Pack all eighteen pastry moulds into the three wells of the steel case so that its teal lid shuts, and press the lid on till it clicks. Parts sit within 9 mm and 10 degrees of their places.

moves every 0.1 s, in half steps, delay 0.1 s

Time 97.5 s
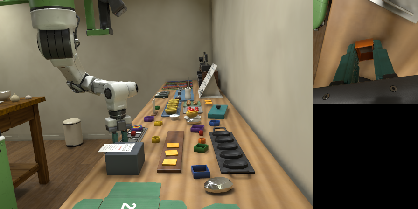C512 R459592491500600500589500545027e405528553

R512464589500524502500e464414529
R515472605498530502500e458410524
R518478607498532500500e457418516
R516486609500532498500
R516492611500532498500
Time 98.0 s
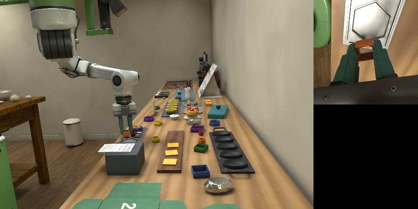C512 R463584516499600500597501522027e396508559

R516502609500532500500
R515510601502532500500
R510518571502532500500
R505522536500530500500
R503514512500518500500
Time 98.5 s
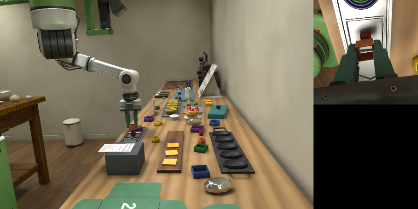C512 R466586540499600500600501493027e392498560

R500504502
hold
hold
R500502498500502498500
R502506498
R500518498
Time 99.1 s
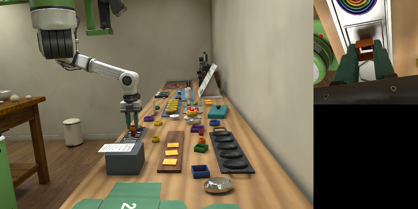C512 R466588541500600500599500488027e392498560

R500528500
R500530500
R500524500
R500514500
hold
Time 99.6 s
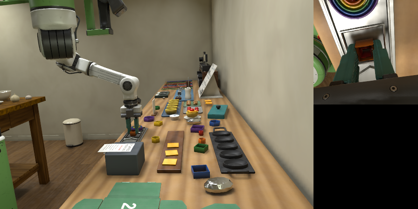C512 R467594541500600500599500487027e393502559

hold
R500500500
hold
hold
hold
R500500500500500500510
R500500500500500500508
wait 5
